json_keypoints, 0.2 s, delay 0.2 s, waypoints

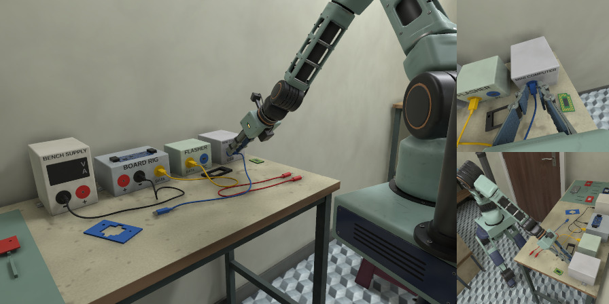R 624 97 58, 73 20 -65, 26 -96 0, 24. Camera -280 525 340, 88 -39 -28, -42 -91 -4
{"arm": {"points": [535.9, 72.9, 136.0, 618.2, 117.8, 58.0, 629.8, 75.4, 58.1]}}

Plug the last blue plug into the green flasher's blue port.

{"arm": {"points": [520.3, 77.5, 161.1, 602.6, 121.9, 82.9, 614.1, 80.0, 83.2]}}
